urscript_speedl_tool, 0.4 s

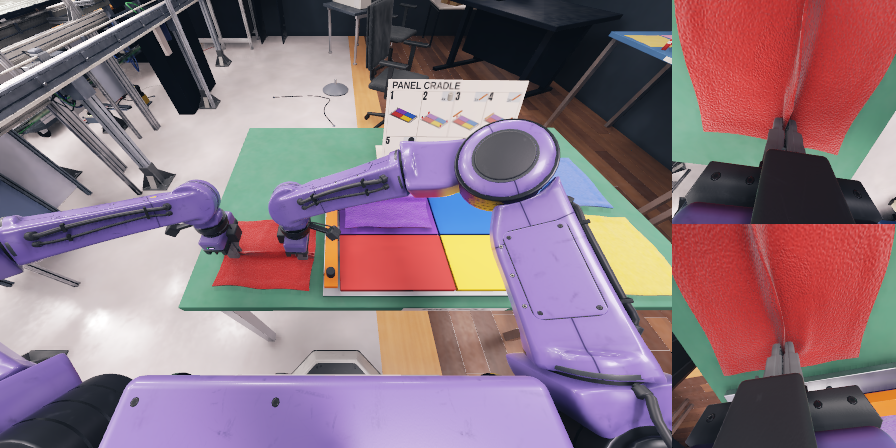R -91 545 292, -1 100 1, 2 -1 100, 5. L -279 544 297, 0 100 0, -2 0 -100, 7. Base. Head 0 54. Camera 560, 0 81 58, 100 0 0

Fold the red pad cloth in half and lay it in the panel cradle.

speedl(in_tool([0.000, 0.000, -0.015, 0.00, 0.00, 0.00]), a=5) # right
rq_move(244) # right
speedl(in_tool([0.000, 0.000, -0.016, 0.00, 0.00, 0.00]), a=5) # left
rq_move(235) # left
set_base([0.000, 0.000, 0.000])
set_head([0.00, 0.00])
